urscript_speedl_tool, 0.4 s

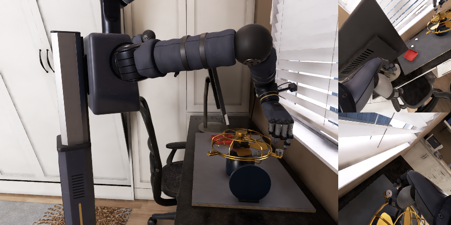R 363 284 747, 0 100 0, 14 0 -99, 21, tips 15 22 124, 15 72 126, 6 43 74, -10 40 66, -21 39 59. L -4 94 1290, -1 100 1, -100 -1 9, 56, tips 15 -11 124, 23 -83 125, 7 -82 125, -10 -40 66, -21 -39 60. Base. Camera 454, 0 23 97, 100 2 0

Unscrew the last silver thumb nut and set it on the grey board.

speedl(in_tool([0.000, -0.001, 0.009, 0.00, 0.00, 0.00]), a=5) # right
rq_move(201) # right
set_thumb([0.000, 0.000, 0.000]) # right
set_index([0.000, 0.000, 0.000]) # right
set_middle([0.000, 0.000, 0.000]) # right
set_ring([0.000, 0.000, 0.000]) # right
set_little([0.000, 0.000, 0.000]) # right
speedl(in_tool([0.000, 0.000, 0.000, 0.00, 0.00, 0.00]), a=5) # left
rq_move(105) # left
set_thumb([0.000, 0.000, 0.000]) # left
set_index([0.000, 0.000, 0.000]) # left
set_middle([0.000, 0.000, 0.000]) # left
set_ring([0.000, 0.000, 0.000]) # left
set_little([0.000, 0.000, 0.000]) # left
set_base([0.000, 0.000, 0.000])
